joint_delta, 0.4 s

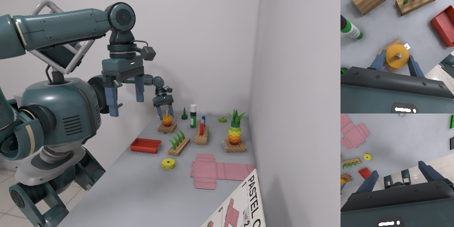R joints 147 24 -115 85 -40 98 -126, 402 -108 358, 0 0 -100, 0 -100 0, 110. L joints 84 130 -90 119 116 -66 -58, 232 489 76, 38 -32 -87, -65 -76 1, 58. Torso joints 255. Base. Camera 730 -563 535, -39 85 -35, 92 40 -3

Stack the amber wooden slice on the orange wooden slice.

R500500500499500501500500 L499499497500496502500513 B500500500
